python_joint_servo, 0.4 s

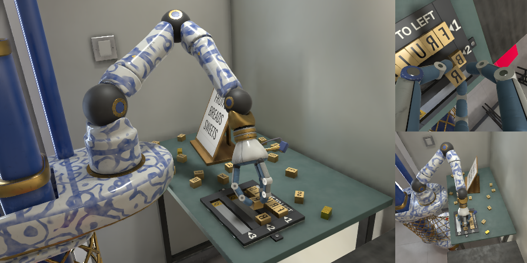R joints -30 57 -65 130 57 23 76, 344 -265 70, -12 -49 -86, -83 -43 36, 28, tips 0 -24 146, 15 9 144, -21 14 147. Torso joints 530. Base. Camera -68 -804 523, 40 84 -36, 89 -46 -8
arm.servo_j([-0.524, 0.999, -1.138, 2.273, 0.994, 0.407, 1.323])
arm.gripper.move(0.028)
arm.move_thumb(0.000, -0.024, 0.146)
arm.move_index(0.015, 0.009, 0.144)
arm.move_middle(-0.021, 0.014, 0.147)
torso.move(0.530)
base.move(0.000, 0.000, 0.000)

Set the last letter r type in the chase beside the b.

arm.servo_j([-0.515, 1.006, -1.126, 2.269, 1.001, 0.402, 1.324])
arm.gripper.move(0.013)
arm.move_thumb(0.000, -0.019, 0.145)
arm.move_middle(-0.017, 0.007, 0.144)
